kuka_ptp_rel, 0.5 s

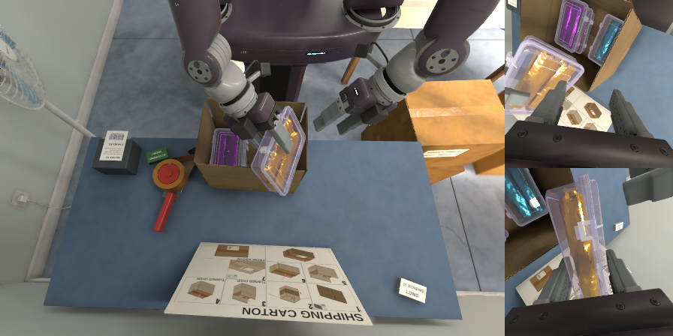R joints -12 1 46 118 -68 -30 98, 368 -20 353, 30 53 -79, 15 79 59, 51. L joints 7 -7 51 119 68 32 -59, 308 108 343, 10 -48 -87, -17 85 -49, 65. Torso joints 917. Base. Camera 589 -53 825, -34 -3 -94, -3 100 -2

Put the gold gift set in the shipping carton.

R: PTP_REL {A1 -2.87, A2 3.53, A3 -3.98, A4 6.67, A5 -11.99, A6 -2.51, A7 2.86}
R: GRIP(45.2)
